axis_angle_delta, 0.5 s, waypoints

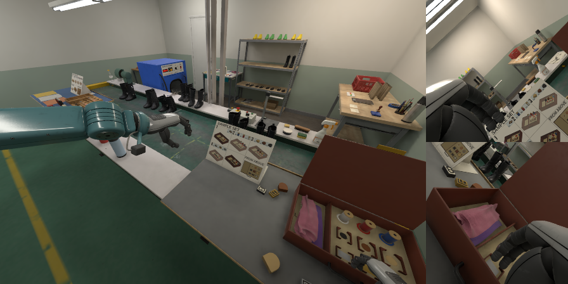R 197 -470 144, 5 -1 -100, 96 -29 5, 54, tips 15 12 124, 21 81 125, 4 81 125. L 500 108 474, 31 -28 -91, -66 62 -42, 41, tips 15 -19 124, 21 -75 125, 4 -75 125. Base. Head 0 37. Camera 102 0 761, 80 0 -60, 0 -100 0

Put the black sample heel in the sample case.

right position: -2.4 2.4 -2.7; rotation: 0.04 0.08 1.00 5.0; gripper: 5.4; thumb: 0.0 0.0 0.0; index: 0.0 0.0 0.0; middle: 0.0 0.0 0.0
left position: 0.0 0.0 0.0; gripper: 4.2; thumb: 0.0 -0.1 0.0; index: 0.0 0.1 0.0; middle: 0.0 0.0 0.0
base: 0.0 0.0 0.0
head: 0.1 0.0
